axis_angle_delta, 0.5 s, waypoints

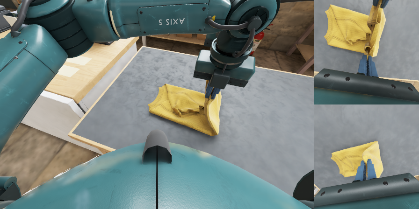R 483 -205 1014, -5 -3 -100, -39 -92 5, 6. L 354 -154 1013, 10 -10 -99, -38 -92 6, 4. Base. Head 0 52. Camera 105 0 1282, 62 0 -79, 0 -100 0

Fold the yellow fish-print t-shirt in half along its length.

right position: 0.0 -0.2 0.0; rotation: -0.89 0.13 0.43 0.1; gripper: 0.5
left position: 0.0 -0.1 0.1; rotation: -0.92 -0.37 0.10 0.1; gripper: 0.0
